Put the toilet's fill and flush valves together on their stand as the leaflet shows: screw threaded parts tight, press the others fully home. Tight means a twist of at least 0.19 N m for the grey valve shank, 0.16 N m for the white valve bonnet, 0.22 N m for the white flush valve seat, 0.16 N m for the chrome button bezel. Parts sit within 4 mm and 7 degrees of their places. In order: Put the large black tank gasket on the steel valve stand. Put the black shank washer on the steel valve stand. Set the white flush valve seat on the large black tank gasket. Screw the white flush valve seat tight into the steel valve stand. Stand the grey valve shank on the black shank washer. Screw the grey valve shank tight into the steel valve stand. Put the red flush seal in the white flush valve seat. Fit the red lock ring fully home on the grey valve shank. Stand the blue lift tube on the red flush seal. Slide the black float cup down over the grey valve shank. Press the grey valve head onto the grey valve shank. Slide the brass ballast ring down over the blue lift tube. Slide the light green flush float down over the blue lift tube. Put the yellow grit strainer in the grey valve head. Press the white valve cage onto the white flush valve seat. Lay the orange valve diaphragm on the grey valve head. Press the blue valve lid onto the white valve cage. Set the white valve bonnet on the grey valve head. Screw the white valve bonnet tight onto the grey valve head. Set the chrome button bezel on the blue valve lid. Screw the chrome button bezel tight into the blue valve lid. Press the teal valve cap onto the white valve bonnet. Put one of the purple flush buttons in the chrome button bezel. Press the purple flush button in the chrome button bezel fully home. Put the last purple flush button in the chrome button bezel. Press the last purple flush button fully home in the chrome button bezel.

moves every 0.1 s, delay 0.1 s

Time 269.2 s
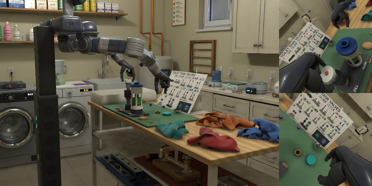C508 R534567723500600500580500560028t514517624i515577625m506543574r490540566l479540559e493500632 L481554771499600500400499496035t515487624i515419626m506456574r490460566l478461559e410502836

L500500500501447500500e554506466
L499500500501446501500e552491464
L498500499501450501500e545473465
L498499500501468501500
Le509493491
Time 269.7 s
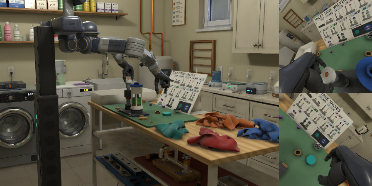C508 R534567723500600500580500560028t514517624i515577625m506543574r490540566l479540559e493500631 L482554771501600499445500416035t515487624i515419626m506456574r490460566l478461560e435498820

L497499501500498501500
hold
Lt500496500i500504500
Lt500495500i500505500e501495499
Li500505500e501492500
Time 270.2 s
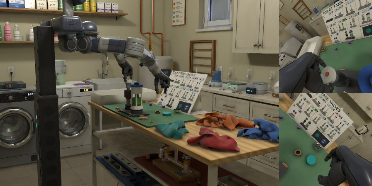C508 R534567723500600500580500560028t514517624i515577625m506543574r490540566l479540559e493500631 L481554771500600500454500411034t515487625i515420626m506456574r490460566l478461560e437496817

Lt500501500i500506500e500491500
L499499500500501500500t501499500i500503500e500489500
Lt501494499i501507499m500500499r500500499l501500499e500489500
L499499500500505500500t501488498i501510498m500500497r500500497l501500497e498486501
L499500500500523499500t501487498i501512497e485480513
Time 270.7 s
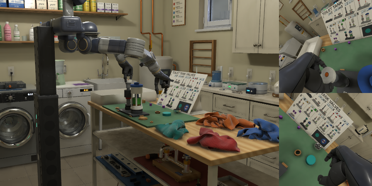C508 R534567723500600500580500560028t514517624i515577625m506543574r490540566l479540559e493500631 L482553771500600500454500411030t515485624i515425626m506456574r490460566l478461560e438491817

L498500500500542500500t501487498i501513497m500500497r500500497l501500497
L498499501500552500500i502512498m500500497r500500497l501500497
L498499501499553500500i502513498m500500497
L498500501499551500500m500500497r500500497l500500498e449498530
L498500500500548500500t499488499m500500497r500499497l500500498
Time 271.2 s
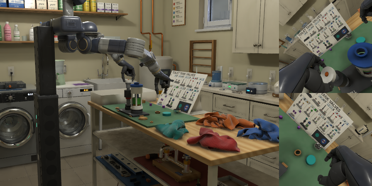C508 R534567723500600500580500560028t514517624i515577625m506543574r490540566l479540559e493500631 L482554771499600500406499465028t516483624i515425625m507456569r490460561l479461555e421485830

L498500500500543499500e466491513
L498500500499536500500m500500497r500499497l500499498
L498500501499532500500
L498500501499531500500e492502503
L499500501499531500500m500499498r500499499l500499499
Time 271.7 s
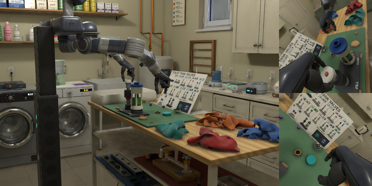C508 R534567723500600500580500560028t514517624i515577625m506543574r490540566l479540559e493500631 L482554771500600501408499539027t515482625i515424625m507456565r490459557l479460552e405482836

L499500501499531500500
L498500501499533500500
L499500501500539501500t499489498r500499499l500499499e514535497
L499500500500545501500
L498500500500550501500e535521485
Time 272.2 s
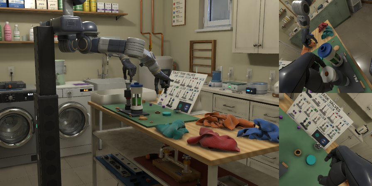C508 R534567723500600500580500560028t514517624i515577625m506543574r490540566l479540559e493500631 L482554771501600501449500586028t516482625i515424625m507455563r490458556l478459551e406495837

L498500500500553501500
L498500500500554501500e547503474
L498500501500554502500
L498500501501554501500e547496465
L498500501501554501500
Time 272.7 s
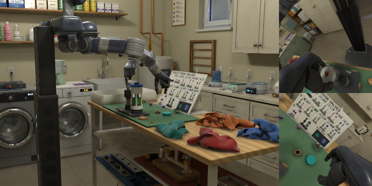C508 R534567723500600500580500560028t514517624i515577625m506543574r490540566l479540559e493500631 L482554771501600500541500591028t515482624i515424625m507455563r490458556l478458551e427501826

L499499501501539501500e529494472
hold
L498499501501504501500
Lt498490499r499499500
L498499501500500501500t499491499i502513498
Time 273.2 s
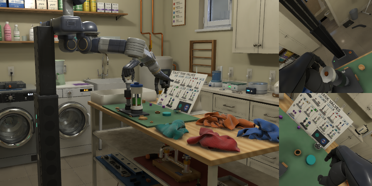C508 R534567723500600500580500560028t514517624i515577625m506543574r490540566l479540559e493500632 L482554771501600500583500556028t515482624i515424625m507455563r490458556l478458551e438499816

L498499501500499500500t500496499i501506499r500499500
L498500501500497500500t501500500i500499500r501501500
L498500501500482500500t501502500i500498500e491502510
L498500500500462500500t501503500i500497500
L498499501500450500500t501504500i500497500e464506531
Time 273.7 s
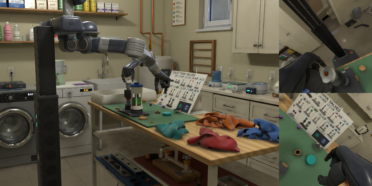C508 R534567723500600500580500560028t514517624i515577625m506543574r490540566l479540559e493499631 L482554771500600500576500565030t514483624i515422625m507455563r491458556l478458550e436499818

L497499501500446500500
L497499500500446500500m500501505r500501502l500500503e455502529
L498499499499446500500l500501503e456494525
L499499499499447500500m500500506r499501506l501503504
L499499499499448499500m500500506r499501504l501501503e465476515
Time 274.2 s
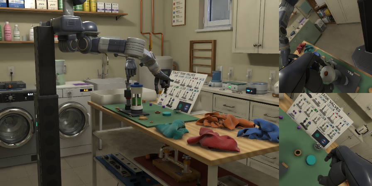C508 R534567723500600500580500560028t514517624i515577625m506543574r490540566l479540559e493500631 L482554771500600501489499599035t515487624i515419625m507456566r491459557l478458553e415499834

L499498499499454499500m500500505e478462507
L498499499500463499500m500501504r500500502l500500502
L498500499500469500500r500500502e498459495
L498500499500471500500m500500502r500500502l500500502e502465493
L498500499500471500500r500500502l500500502e505481494
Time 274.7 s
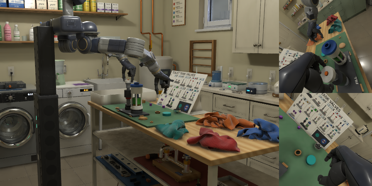C508 R534567723500600500580500560028t514517624i515577625m506543574r490540566l479540559e493500631 L482554771500600501422499562035t515487624i515419625m507457573r490460563l478460556e405481836

L498499499499470500500r500500502
L499499500500470499500r500500502
L500500500500467499500l501500501
L500499499500461500500r500500501
L500499500500455500500e537509485
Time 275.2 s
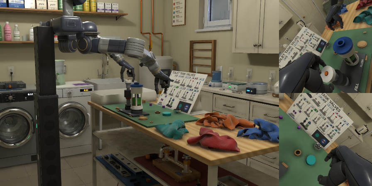C508 R534567723500600500580500560028t514517624i515577625m506543574r490540566l479540559e493500631 L481554771500600500401500511035t515487624i515419625m507456574r490460565l478460558e410476833

L500499499500450499500l500501501
L500500500501447500500e550508469
L499500500501446501500
L498499499501449500500e540511466
L497500499500468500500
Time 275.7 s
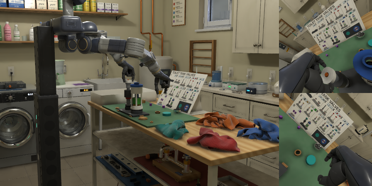C508 R534567723500600500580500560028t514517624i515577625m506543574r490540566l479540559e493500632 L482554771500600500431500428035t515487624i515419625m507456574r490460566l479461560e432482821

L497500500500488501500
hold
hold
hold
hold
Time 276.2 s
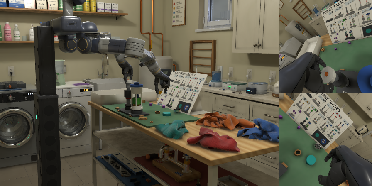C508 R534567723500600500580500560028t514517624i515577625m506543574r490540566l479540559e493500631 L481554771500600500455500411035t515487624i515419625m507456574r490460566l478461560e438484815

Lt500495500i500505500
hold
L499499501500501500500i500505500
Lt500501500i500501500
Lt500496499i500505499m500500499l500500499
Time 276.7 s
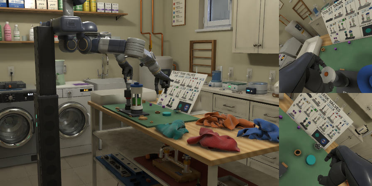C508 R534567723500600500580500560028t514517624i515577625m506543574r490540566l479540559e493500631 L482554771500600500454500411030t515484624i515423626m507456574r490460566l478461560e438484815

L498500500500505500500t501491499i501509499m500500497r500500497l501500498
L499500500500524500500t501487498i501511498l501500497
L499500500500544500500m500500497r500500497e468488528
L498500501500554499500t500487498i501511498m500500497r500500497l501500497
L498500501500555499500m500500497r500500497e450490533
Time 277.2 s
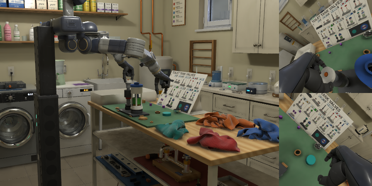C508 R534567723500600500580500560028t514517624i515577625m506543574r490540566l479540559e493500631 L482554771499600500427499432028t515483624i515425625m507456571r490460563l479461557e431481821

L498500500500552500500m500500497r500500497l501499498
L498500500500549501500m500500497r500500497l500500498e459486518
L498500501499542500500
L498499501499535499500t499490499i502513499m500500497r500499497l500500498e478498508
L499500501499530500500e486515509
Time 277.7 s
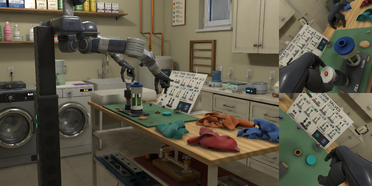C508 R534567723500600500580500560028t514517624i515577625m506543574r490540566l479540559e493500631 L482554771499600501402499519027t516482624i514424625m507456567r490460559l479461554e409475833

L499500501499529500500i502513498m500500497
L499500501499530500500m500499498r500499499l500499499e495532507
L499500501500531501500e496549508
L499500500499532501500e502559503
L499500500499536501500t498489498r499499499l500499499e512557495
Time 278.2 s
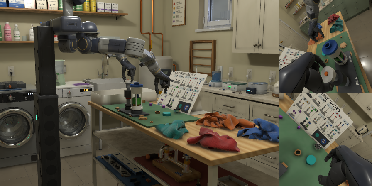C508 R534567723500600500580500560028t514517624i515577625m506543574r490540566l479540559e493500631 L482554771500600501427500569028t516482624i515424625m507455563r490459557l479460552e404489838

L498500501500545501500
L498500501500553501500
L499500500500556501500
L499500500500548501500e542499477
L498499500500527501500
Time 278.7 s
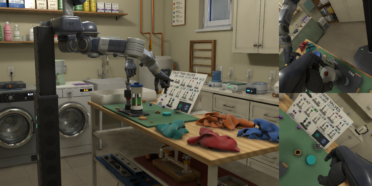C508 R534567723500600500580500560028t514517624i515577625m506543574r490540566l479540559e493500632 L482554771501600500504500600027t515481624i515423625m507455563r490458556l478459551e418507831

L498499500
hold
hold
hold
Rt500497500i500503500 Lt499492499i501511499r500499500
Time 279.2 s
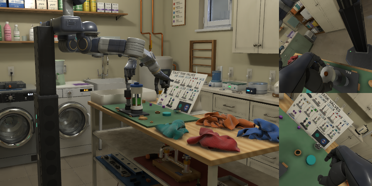C508 R534567723500600500580500560028t514517624i515577625m506543574r490540566l479540559e493500631 L482554771500600500527500596028t515482624i515423625m507455563r490458556l478459551e424506828

Rt500489500i500511500 Lt500497500i501505500
Lt500501500i500499500r500501500
Ri500507500 Lt500501500i500498500r500501500
Lt500503500i500497500
Lt500504500i500496500
Lt500508500i500493500m500501504r500500503l500500502
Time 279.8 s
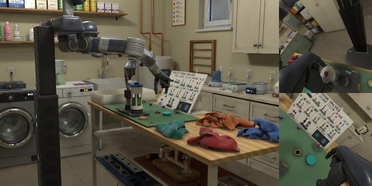C508 R534567723500600500580500560044t514506624i515587625m506543574r490540566l479540559e493499631 L482554771500600500527500596031t515484624i515421625m507455563r490459556l478459551e424506828

Rt501500500 Li500495500m500502507r500501503l500501503
Lm500502508r500501507l501502506
Lm500500506l500501504
Lm500499504l500500502
Lr500500502l500500502
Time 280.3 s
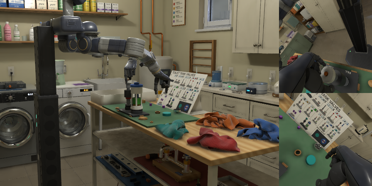C508 R534567723500600500580500560044t515506624i515587625m506543574r490540566l479540559e493499631 L482554771500600500527500596041t515491624i515415625m507457571r490460562l478461556e424506828

L499497500m500500502r500500502
L499485500500498501500r500500502
R498498500500499500500 L499471500501494503500r500500502l501500502
R493487505500494500500 L499470502502485509500e502482501
R486472511500487500500 L499478506502476515500e500483502
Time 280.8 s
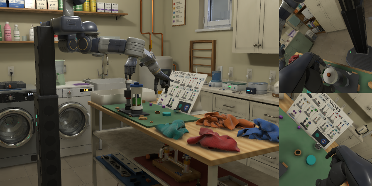C508 R534567723500600500580500560044t515506624i515587625m506543574r490540566l479540559e493499631 L482548771498600501523500597041t515492624i515415625m507457574r490460565l478461558e424503828

R477466520500479500500 L500487511500471518500e497491503
R469468527500472500500 L499493514498470518500e493498505
R465473531500467500500 L498500515496469518500e489503507
R464477532500465500500 L498505514495469518500e485509508
R465480531500464500500 L498509512492470517500e483514508
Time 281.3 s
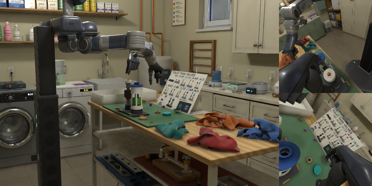C508 R522552734500600500548500588044t515506624i515587625m506543574r490540566l479540559e495491634 L481541776468594490472500596041t515492624i515415625m507457574r490460566l479461559e420499831

R465483530500464500500 L498511511490470516500e478516509
R465485531500464500500 L498511510488469515500e475519509
R464486531500464500500 L497512508487469513500e469520509
R462488532500465501500 L496513508486470511500
R460490534500465501500 L496514507485470510500
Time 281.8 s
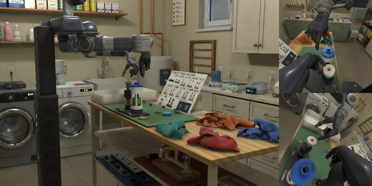C508 R503543751500600500482501598044t515506624i515587625m506543574r490540566l479540559e502494649 L480547781458576450424500565041t515492624i515415625m507457574r490460566l479461559e406508836

R459494535501468500500e508508553 L495515506483470508500
R460498534501472500500e504505555 L495515505482470506500
R470508525500480500500e501506541 L494517503482469504500
R482518514500488500500 L494519502482470502500e450538483
R493515505 L496516500484474500500e458533478
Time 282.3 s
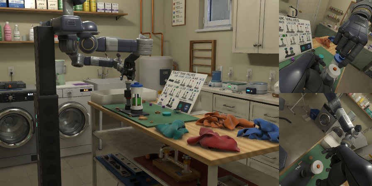C508 R483541769500600500433500575044t515506624i515587625m506543574r490540566l479540559e506498675 L479554783489549413401500513041t515492624i515415625m507457574r490460566l479461559e382525835

R498506500501499500500 L497515498488479499500
R500501497 L498510498493487499500
hold
R500500499
hold
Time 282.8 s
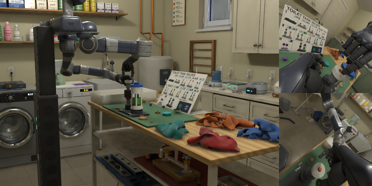C508 R481545770500600500430500571044t515506624i515587625m506543574r490540566l479540559e506500678 L479560783519531407402500480041t515492624i515415625m507457574r490460566l479461559e366538825

L499500499
hold
hold
R499499498 L499499497
L499499497
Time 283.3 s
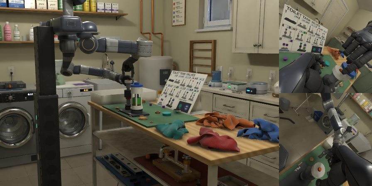C508 R481545771500600500430500572044t515506624i515587625m506543574r490540566l479540559e506500678 L479560783518531407402500481041t515492624i515415625m507457574r490460566l479461559e366538825

hold
hold
R500511499t499505500i500495500 L502504484t500496500i500505500
R500522499t500507500i501492500r500500499 L505508470
R500521499t500503500i500496500 L505507472t500496500i500505500e509506498
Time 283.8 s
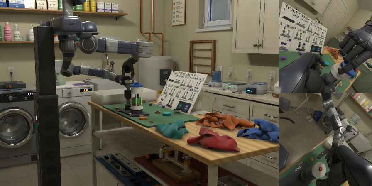C508 R481549771500600500430500571041t515508624i515585625m506543574r490540566l479540559e506501677 L480561778518531407402500481038t515490624i515417625m507457574r490460566l479461559e367539825

R500513499t501507500i501492500 L503505483500500500500t500496500i500505500e507502500
R500506499t500500501i500501500 L501502492i500505500
Rt500499500 Lt500497500i500505500
Lt500496500i500505500
Lt500496500i500505500
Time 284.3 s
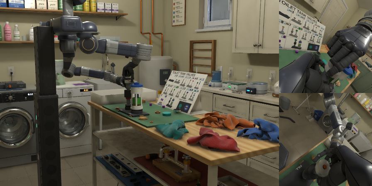C508 R482554771500600500430500571035t515512625i515581625m506543574r490540566l479540559e505505678 L481563772518531407402500481030t515485624i515425625m507457574r490460566l479461559e369540824

R499499498 Lt500496500i500505500
Lt500496500i500505500
Lt500496500i500505500
Lt500495500i500505500
Lt500495500i500505500
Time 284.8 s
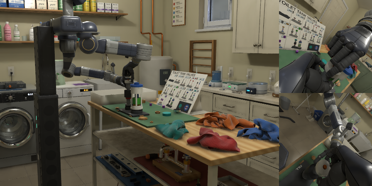C508 R482554771500600500430500572037t515511624i515582625m506543574r490540566l479540559e505505677 L481563772518531407402500481020t515479624i515432626m507457574r490460566l479461559e369540824

L500499500t500495500i500501500
Lt500495500
Lt500495500
Lt501491498i502512497m500500499r500500499l500500499
Lt502481494i504523492m500500497r500500497l500500497
Lt503473490i505531488
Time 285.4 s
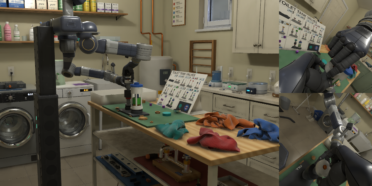C508 R482554771500600500430500572037t515511624i515582625m506543574r490540566l479540559e505505677 L481563773518531407402500481014t515474625i515433626m507457574r490460566l479461559e369540824

Li504529488m500500497r500500497
Lt503473490m500500497r500500497l501499498
Lm500500497l501499498
Lm500500497r500500497l501499498
L499499499m500500497r500500497l500500498
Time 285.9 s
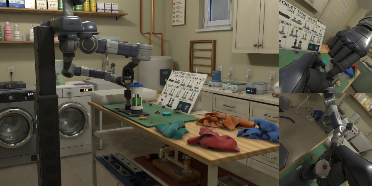C508 R482554771500600500430500572037t515511624i515582625m506543574r490540566l479540559e505505677 L481563773518531407402500481012t516473624i517435625m507457569r490460561l479460555e369540824

hold
Rt500505500i500495500 Lm500500497r500499497l500500498
hold
R499500499500501500500t500505500i500495500
Rt500504500i500499500 Lm500499498r500499499l500499499
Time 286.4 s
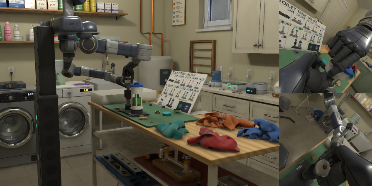C508 R482554771500600500430500572031t515515624i515578625m506543574r490540566l479540559e505505677 L481563773518531407402500481012t516473624i517435625m507456565r490459557l479459552e369540824

Rt500504500i500501500
hold
R500499499500511500500t500501500i500497500 Lt503473490m500499499r499499499
R499499499500528500500t500506499i500492499m500500498r500501499l500500499e502488483
R499499499500538499500t501510499i501488499m500500497r500500497l500500497
R499499498500538500500t501511498m500500497
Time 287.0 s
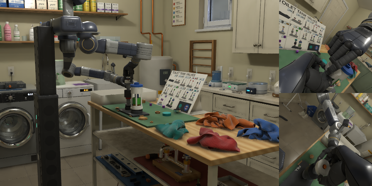C508 R482554771500600500446500584028t515517624i515578625m506543574r490540565l479540559e506503674 L481563773518531407402500481013t516473624i517435625m507455563r490458556l478458551e369540824

R499499498501536500500t502512498i501488498m500500497r500500497
R499500499500536500500i501487498m500500497r500500497l501501498e501482500
R499500499500536500500m500500497l501501498
R498500499500537500500m500500497r500500497l500501498
R499500499500540500500e499497524
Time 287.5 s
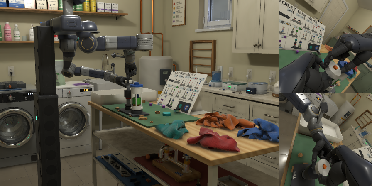C508 R482554771500600499511501599027t515519624i515577625m506544568r490540561l479540555e506492671 L481563773518531407402500481013t516473624i517435625m507455563r490458556l478458551e369540824

R499499499500543500500m500500497r500501497l500500498 Lt505473490r500499499l500500499
R499499499500544500500
R499500500500545500500m500500497l500501498e493503544
R499500500500545499500m500501498r499501498l500501498
R500499499499545499500t506511499i500489499e486506547
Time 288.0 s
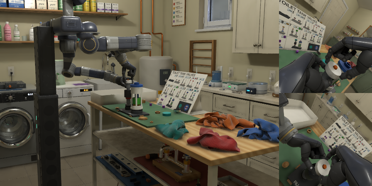C508 R482554771499600501578500563027t512518624i516576625m507544564r490541558l479541552e504493688 L481563773518531407402500481013t516473624i518435625m507455563r490457556l478458551e369540824

R499500499499546500500e484506544
R499500498499546500500t509512499r500502499e482494541 Le501501499
R498501499499545500500e479480539
R498500501500537500500t512512499i500491498e482479529
R499499501500520500500
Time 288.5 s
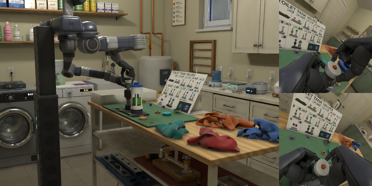C508 R482554770500600500599500485027t511518624i515574626m506545563r490543556l478542551e496490710 L481563773518531407402500481013t516472624i518435626m507455563r490457555l478458551e370540824

hold
hold
R500499498500500500500
hold
hold
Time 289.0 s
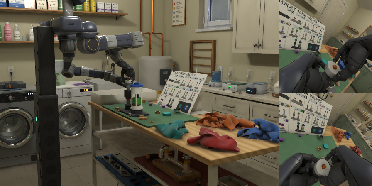C508 R481554770501600500595499469027t512518624i516575625m506545563r490543556l478542551e494488714 L481563773518531407402500481013t516472624i518435626m507455563r490457555l478458551e370541824

hold
Rt509511499i500492499 Lt505476492i502527489
R500499500t504505500i500496500 Lt502489497i500512496
R500499501500502501500t500499500i500501500e498495502 Lt500501500i501500500
Rt500498500i500502500e498494502 Lt501502500i503498500
Rt501497500i500503500 Lt501503500i502498500
Rt501497500i500503500 Lt501503500i501497500
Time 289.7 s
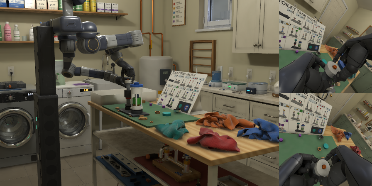C508 R482554771501600500595499468030t511516624i515577625m506545563r490543556l478542551e493486714 L481563773518531407402500481016t515474624i517432626m507455562r490457555l478458551e369541824

Rt502492500i500508500m500499504r500499502l500499501 Lt500509500i499491500m500501504r500501502l500501501
Rt502494500m500499507r500498506l501498505 Lt499511500i498489500m500501506r500502506l501502505
Rm500498507r500499505l500499504 Lt499508500r500501505l501501504
Rt502499500m500500506r500497505l500499503 Li498496499m500500506r500503505l500500505
Rm500500504r500498504l501498503 Lm500500505r500502504l500501504
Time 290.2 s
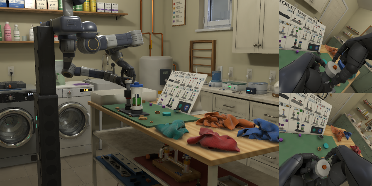C508 R482554771500600500595500468040t514509624i515585625m506543569r490541560l479540555e493486714 L481563773518531407402500481031t515485624i516421626m507456568r490459560l478460554e369541824

R500499499m500501503l501498503 L499499500i499500500m500501505l501501504
R500498499r500500502e498492501 Lr500500502
R499489498r500500502e496481501 L498496508r500499502
R499477498r500501501l500501501e495473499 L496493517l500500501
R499479499r500501501e497479497 L494491524
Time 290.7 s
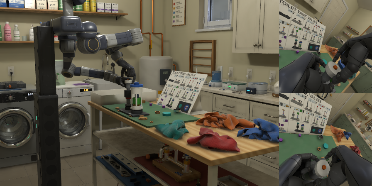C508 R482553771500600500595500468041t515508624i515585625m506544574r490539565l479538558e492482714 L481563774518531407402500481032t515486624i515420626m507457574r490460565l479461559e369540824

Rr500501501l500501501e499493499 L494491524
Rl500500501 L496493517
hold
hold
hold
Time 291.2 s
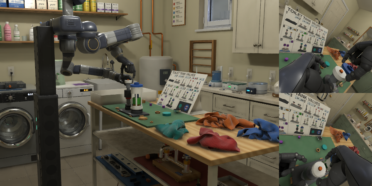C508 R482547771500600500595500468041t515508624i515585625m506544574r490540566l478539559e491477714 L479559785518531407402500481032t515486624i515421626m507457574r490460566l478461560e367537825

hold
hold
hold
hold
hold
R510489496t500496500i500504500 L508501511506499501500t500495501i500505500
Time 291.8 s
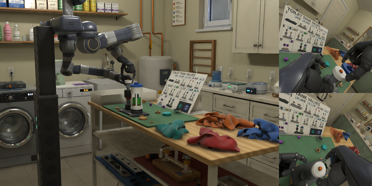C508 R482547771500600500595500468041t515508624i515585625m506544574r490540566l478539559e491477714 L479559784518531407402500481032t515486624i515421626m507457574r490460566l478461560e367538825

R521481493500499500500 L517503525513499503500
R535489491500498500500t500497500i500503500 L527506530520499504500t500495500i500505500e530468525
R546502489500497500500 L534510528525498505500t500499500i500502500
R550511488500496500500e514502473 L537512525528497507500t501492499i501509499m500500499l500500499
R549515487501496500500e512503475 L536514523531497507500t500498500i500502500m499500500l501500500
